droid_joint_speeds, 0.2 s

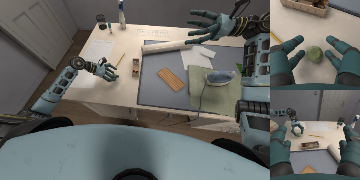R joints 44 40 -13 86 -62 79 -151, 545 -172 322, 17 97 -15, 98 -15 11, 112, tips 19 -66 131, 19 66 131, -19 66 131, -19 -66 131. L joints 4 45 -9 111 -101 69 -136, 470 191 44, 31 -66 -69, -91 -42 0, 45, tips 19 31 131, 19 -31 131, -19 -31 131, -19 31 131. Torso joints 774. Camera 117 8 534, 45 6 -89, 12 -99 0

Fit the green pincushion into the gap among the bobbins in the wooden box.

[0.00, 0.00, 0.00, 0.00, 0.00, 0.00, 0.00, 0.00, 0.000, 0.000, 0.000, 0.000, 0.000, 0.000, 0.000, 0.000, 0.000, 0.000, 0.000, 0.000, 0.00, 0.00, 0.00, 0.00, 0.00, 0.00, 0.00, 0.69, 0.000, -0.006, 0.000, 0.000, 0.000, 0.000, 0.000, 0.000, 0.000, 0.000, 0.000, 0.000, 0.000]
